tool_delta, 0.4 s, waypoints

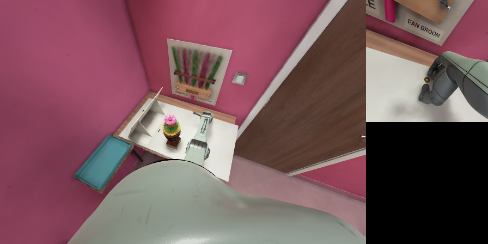R 194 920 660, -14 98 10, 61 0 79, 18, tips 22 30 129, 23 83 131, 8 52 90, -14 49 79. Base. Head -14 55. Camera 942, 0 82 57, 100 0 0

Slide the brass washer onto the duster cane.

R497507505500500500493t500505500i500495500m500500500r500500500 B500500500 E500500
